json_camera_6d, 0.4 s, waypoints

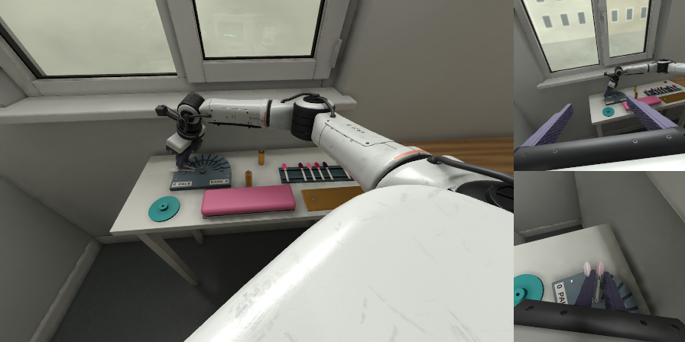R -280 -35 644, -44 49 75, 38 -66 65, 20. L -347 96 47, 5 -44 90, 100 2 -4, 128. Base. Head -40 45. Camera 468, 0 -71 -71
{"right": {"position": [-0.280, -0.035, 0.644], "rotation": [-0.816, -0.570, -0.100, 0.378, -0.656, 0.653], "gripper": 0.020}, "left": {"position": [-0.347, 0.096, 0.047], "rotation": [-0.003, -0.900, -0.436, 0.999, 0.017, -0.042], "gripper": 0.128}, "base": [0.000, 0.000, 0.000], "head": [-0.691, 0.783]}

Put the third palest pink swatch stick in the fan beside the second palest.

{"right": {"position": [-0.270, -0.049, 0.587], "rotation": [-0.816, -0.571, -0.095, 0.378, -0.650, 0.659], "gripper": 0.020}, "left": {"position": [-0.347, 0.096, 0.047], "rotation": [-0.003, -0.900, -0.436, 0.999, 0.017, -0.042], "gripper": 0.128}, "base": [0.000, 0.000, 0.000], "head": [-0.689, 0.782]}
